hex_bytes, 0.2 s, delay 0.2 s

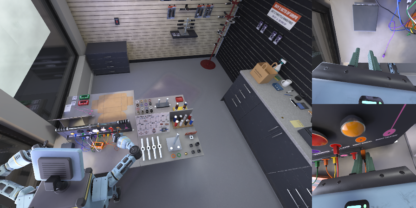R -392 1507 604, -10 79 60, 99 1 16, 12. L -982 1396 336, 0 100 8, 100 0 -4, 26. Base. Camera 1642, 3 82 57, 100 -3 0

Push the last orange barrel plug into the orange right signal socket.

8227FA816800800800FFF800800800800800800C3F800800800
